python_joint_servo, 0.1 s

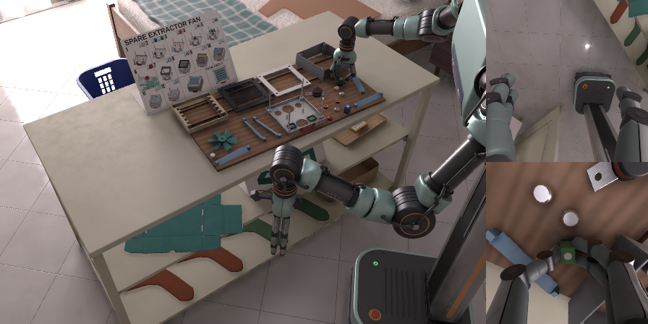R joints 4 45 63 47 -75 -7, 391 -585 39, 0 0 -100, 98 -22 0, 11, tips 0 -14 145, 12 15 146, -12 15 146. L joints 21 14 94 14 -115 91, 512 317 193, 0 0 -100, 0 -100 0, 126, tips 0 75 145, 12 -74 147, -12 -74 147. Torso joints 853. Base. Camera 442 1077 1214, 15 -68 -71, -98 -20 -2
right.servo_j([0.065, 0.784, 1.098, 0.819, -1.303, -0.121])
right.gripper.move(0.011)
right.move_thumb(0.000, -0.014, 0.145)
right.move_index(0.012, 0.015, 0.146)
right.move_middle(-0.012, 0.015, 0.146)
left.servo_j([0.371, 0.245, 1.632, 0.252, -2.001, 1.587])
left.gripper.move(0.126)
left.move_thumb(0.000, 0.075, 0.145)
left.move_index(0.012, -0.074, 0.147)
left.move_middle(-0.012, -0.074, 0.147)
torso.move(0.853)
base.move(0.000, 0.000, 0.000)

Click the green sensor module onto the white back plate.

right.gripper.move(0.000)
right.move_thumb(0.000, 0.011, 0.131)
right.move_index(0.012, -0.005, 0.137)
right.move_middle(-0.012, -0.005, 0.137)
